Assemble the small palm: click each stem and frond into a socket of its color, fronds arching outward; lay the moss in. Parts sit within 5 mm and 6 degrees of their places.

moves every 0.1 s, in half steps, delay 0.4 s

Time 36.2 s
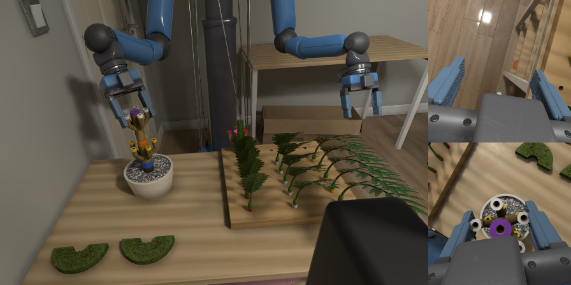C532 R446580402536584459426499433070e444554500 L617604440507587451401500486094e573563537

R501502502501500502516
hold
hold
hold
hold
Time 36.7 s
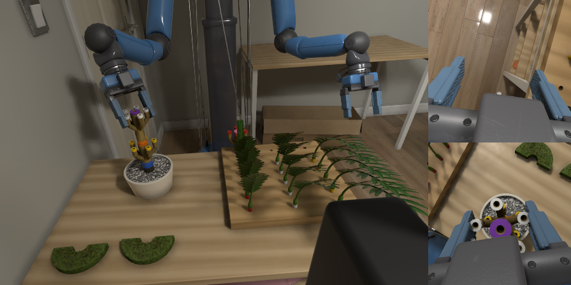C532 R446580402536584459426499433070e444554500 L617604440507587451401500486094e573563537

hold
R495486504
R487468512
R487458519500502500500
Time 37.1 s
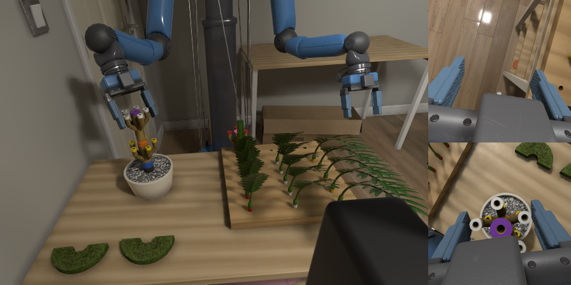C532 R446580403535584459426499433086e444554501 L617604440507587451401500486094e573563537

R494458521
R514462525499508498500
R541466531497516497500
R566478538494522495500
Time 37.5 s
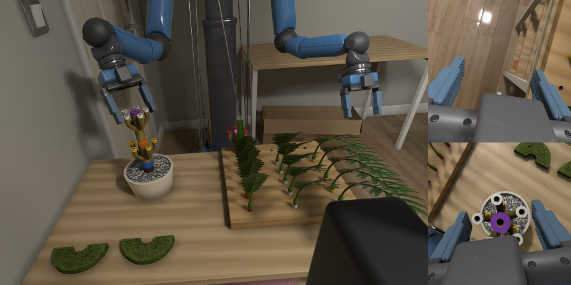C532 R444576404535584459426498433086e444554501 L617604440507587451401500486094e573563537

R580494543494526495500
R583512546494526495500
R581528546493522496500
R577542546493520496500
